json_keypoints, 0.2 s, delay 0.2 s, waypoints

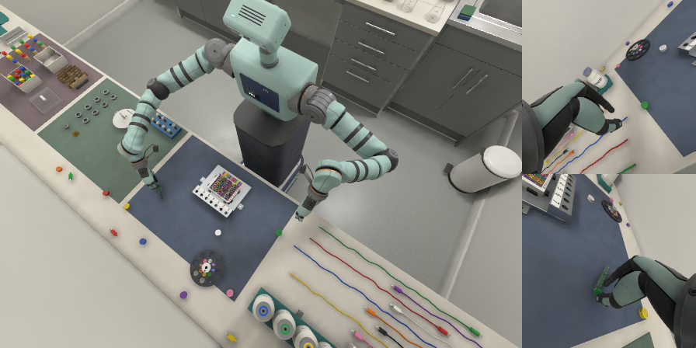R 628 -198 39, 0 0 -100, 60 80 0, 8, tips 12 24 105, 13 53 105, 5 36 63. L 402 398 191, 0 0 -100, -100 -9 0, 7, tips 13 -25 104, 13 -53 106, 6 -37 62. Base. Camera 629 411 1012, -30 -24 -92, -59 81 -2
{"right": {"points": [629.0, -197.3, 159.0, 620.1, -208.8, 39.0, 636.9, -186.6, 38.9], "thumb": [12.2, 24.4, 104.9], "index": [13.2, 53.4, 105.0], "middle": [4.8, 36.4, 62.6]}, "left": {"points": [402.3, 398.8, 311.2, 388.9, 397.0, 191.2, 416.1, 399.4, 191.2], "thumb": [12.6, -25.2, 104.3], "index": [12.7, -53.4, 105.5], "middle": [5.6, -36.7, 62.5]}, "base": [0.0, 0.0, 0.000]}

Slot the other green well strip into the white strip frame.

{"right": {"points": [628.9, -198.7, 147.6, 620.5, -209.2, 27.5, 637.6, -187.0, 27.6], "thumb": [12.2, 25.2, 105.0], "index": [13.1, 53.1, 105.0], "middle": [5.2, 36.4, 61.9]}, "left": {"points": [402.5, 398.9, 310.5, 389.0, 397.2, 190.5, 416.3, 399.6, 190.5], "thumb": [12.9, -24.3, 104.0], "index": [12.2, -54.2, 105.6], "middle": [5.6, -36.8, 62.6]}, "base": [0.6, -0.6, 0.001]}
